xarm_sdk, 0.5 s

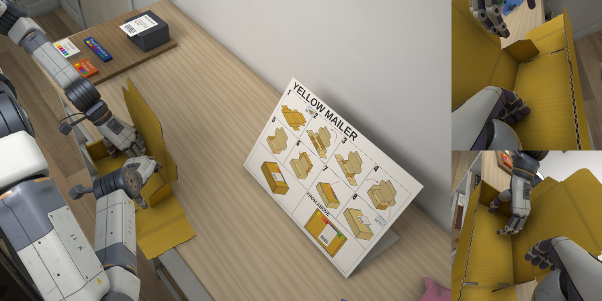R 307 -147 969, 23 -1 -97, 56 82 12, 77, tips 15 1 125, 21 93 125, 4 93 125, -12 94 122, -28 93 108. L 334 37 877, 0 0 -100, -41 91 0, 55, tips 15 -12 124, 21 -83 125, 4 -81 125, -13 -82 122, -28 -84 109. Base. Camera 72 -798 1907, 38 51 -77, 80 -60 0
right.set_servo_cartesian([307.4, -147.0, 969.1, 172.8, 11.2, 144.3])
right.set_gripper_position(686)
right.move_thumb(14.7, 0.8, 124.7)
right.move_index(21.1, 93.4, 125.4)
right.move_middle(4.2, 93.1, 125.1)
right.move_ring(-12.2, 93.5, 121.6)
right.move_little(-27.6, 93.4, 107.7)
left.set_servo_cartesian([333.7, 37.1, 877.2, -180.0, 0.1, -155.7])
left.set_gripper_position(487)
left.move_thumb(15.0, -12.0, 124.4)
left.move_index(20.7, -83.1, 125.3)
left.move_middle(4.0, -80.9, 125.1)
left.move_ring(-12.9, -82.3, 121.7)
left.move_little(-27.6, -83.8, 109.2)
base.move(0.0, 0.0, 0.0)

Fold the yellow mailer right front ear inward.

right.set_servo_cartesian([283.8, -172.0, 970.8, 172.0, -7.3, 116.5])
right.set_gripper_position(689)
right.move_thumb(14.8, 0.6, 124.7)
right.move_index(21.2, 93.5, 125.4)
right.move_middle(4.2, 92.9, 125.1)
right.move_ring(-12.5, 93.9, 121.8)
right.move_little(-27.9, 95.0, 106.9)
left.set_servo_cartesian([333.0, 42.7, 864.6, -181.4, 0.1, -155.5])
left.set_gripper_position(477)
left.move_thumb(16.0, -13.8, 125.0)
left.move_index(21.6, -82.4, 126.3)
left.move_middle(3.0, -82.8, 126.3)
left.move_little(-27.6, -83.6, 109.2)
base.move(0.0, 0.1, 0.0)
